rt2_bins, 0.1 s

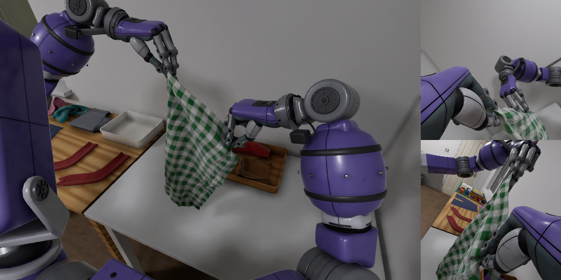R 467 -192 1153, 1 39 -92, 25 89 38, 0, tips 14 37 125, 24 48 125, 6 49 125, -10 43 56. L 488 -31 1291, 5 -50 -87, -7 86 -50, 0, tips 15 -39 125, 23 -50 125, 8 -49 126, -10 -43 56. Base. Camera 84 -318 1468, 71 34 -61, 41 -91 -3

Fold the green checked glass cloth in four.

0 128 128 128 128 128 128 255 128 128 128 128 128 128 128 128 128 128 128 128 128 128 128 128 128 128 255 128 128 128 128 128 128 128 128 128 128 128 128 128 128 128
